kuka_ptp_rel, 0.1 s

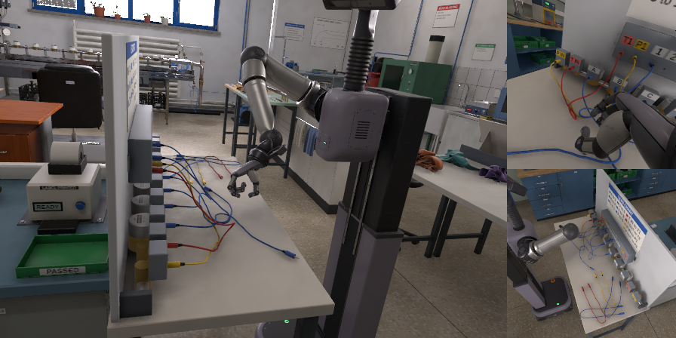R joints 121 11 44 130 23 47 -14, 391 108 954, -1 51 -86, 100 3 1, 13, tips 15 22 90, 14 57 92, 5 37 62, -8 34 55. Torso joints 818. Base. Camera 644 976 1352, -28 -90 -32, -96 26 10

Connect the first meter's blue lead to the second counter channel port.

PTP_REL {A1 -2.07, A2 -1.85, A3 0.67, A4 -1.45, A5 -2.55, A6 -1.18, A7 -0.53}
